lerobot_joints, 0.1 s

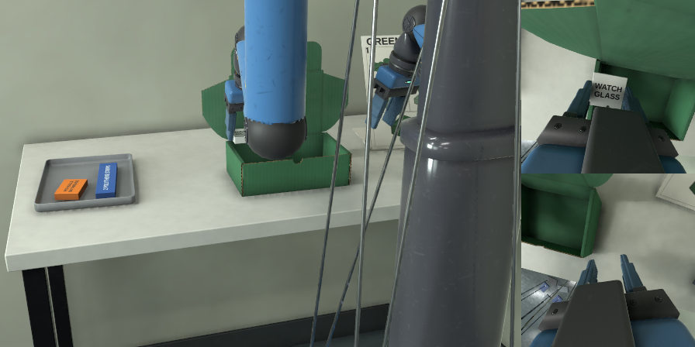R joints -15 -16 133 7 -98 -5, 369 -112 141, 28 19 -94, 39 -92 -7, 45. L joints -9 -7 119 -4 -92 8, 457 170 112, 35 1 -94, -1 -100 -1, 57. Torso joints 738. Base. Camera -843 494 537, 90 -25 -36, -27 -96 0
{"right_j1.pos": -15.0, "right_j2.pos": -16.2, "right_j3.pos": 132.6, "right_j4.pos": 6.7, "right_j5.pos": -97.6, "right_j6.pos": -5.1, "right_grip.pos": 47, "left_j1.pos": -9.1, "left_j2.pos": -6.6, "left_j3.pos": 118.6, "left_j4.pos": -3.6, "left_j5.pos": -92.1, "left_j6.pos": 7.8, "left_grip.pos": 60, "t1.pos": 737.6, "forward.pos": 0.0, "left.pos": 0.0, "turn_left.pos": 0.0}

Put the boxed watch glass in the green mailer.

{"right_j1.pos": -15.0, "right_j2.pos": -16.2, "right_j3.pos": 132.7, "right_j4.pos": 6.7, "right_j5.pos": -97.6, "right_j6.pos": -5.1, "right_grip.pos": 47, "left_j1.pos": -14.6, "left_j2.pos": -6.3, "left_j3.pos": 114.7, "left_j4.pos": -5.0, "left_j5.pos": -88.9, "left_j6.pos": 13.3, "left_grip.pos": 50, "t1.pos": 737.5, "forward.pos": 0.0, "left.pos": -0.1, "turn_left.pos": 0.0}
